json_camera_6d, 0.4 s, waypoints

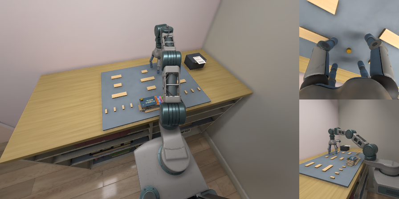R 73 -286 880, 0 60 80, -100 -5 3, 96, tips 0 -58 165, 73 0 164, 0 56 165, -73 0 164. Base. Head -17 53. Camera 1544, 0 -60 -80
{"arm": {"position": [0.073, -0.286, 0.880], "rotation": [-0.060, 0.801, -0.596, -0.998, -0.048, 0.035], "gripper": 0.096, "thumb": [0.000, -0.058, 0.165], "index": [0.073, 0.000, 0.164], "middle": [0.000, 0.056, 0.165], "ring": [-0.073, 0.000, 0.164]}, "base": [0.000, 0.000, 0.000], "head": [-0.290, 0.927]}

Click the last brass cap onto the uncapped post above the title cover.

{"arm": {"position": [0.073, -0.286, 0.880], "rotation": [-0.060, 0.801, -0.596, -0.998, -0.049, 0.034], "gripper": 0.160, "thumb": [0.000, -0.093, 0.157], "index": [0.124, 0.000, 0.138], "middle": [0.000, 0.093, 0.157], "ring": [-0.124, 0.000, 0.138]}, "base": [0.000, 0.000, 0.000], "head": [-0.290, 0.927]}
